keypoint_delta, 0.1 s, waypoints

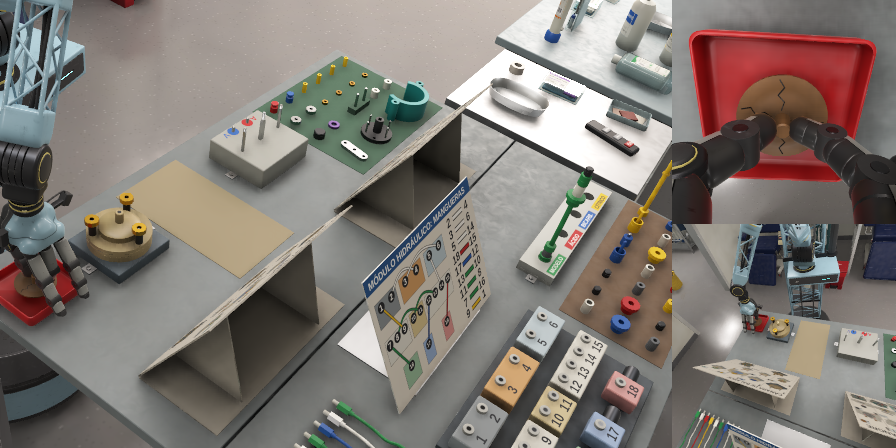R -385 1187 1053, 0 100 0, 83 0 -56, 8, tips 0 -18 175, 30 98 175, 0 14 178, -30 103 173. Base. Camera 1239, 12 67 74, 98 -18 0

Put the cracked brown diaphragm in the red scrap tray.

R500520500507500496493500505t500511496i500500500m500483493r500505497 B500500500
